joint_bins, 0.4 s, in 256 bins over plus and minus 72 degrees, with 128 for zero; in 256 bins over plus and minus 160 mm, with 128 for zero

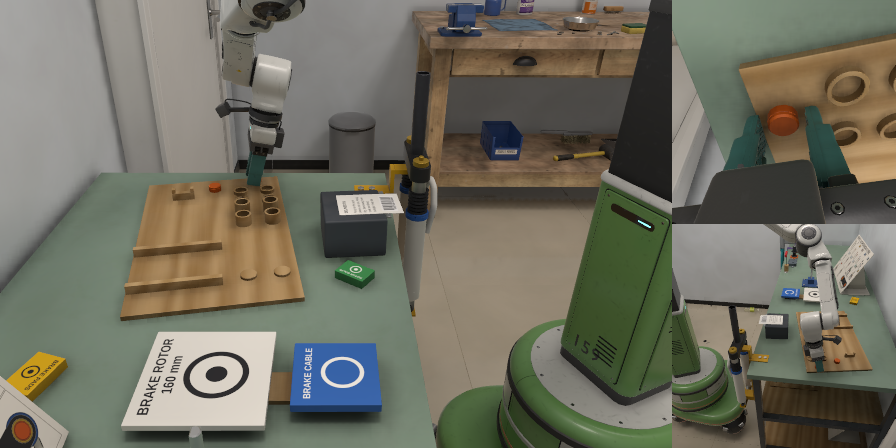R joints 47 74 124 52 -81 -54 83, 523 -534 25, 23 -6 -97, 25 97 0, 37. Torso joints 595. Base. Camera 840 590 558, -36 -79 -49, -91 42 0

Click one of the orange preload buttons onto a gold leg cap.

128 128 128 128 128 128 128 40 128 128 128 128
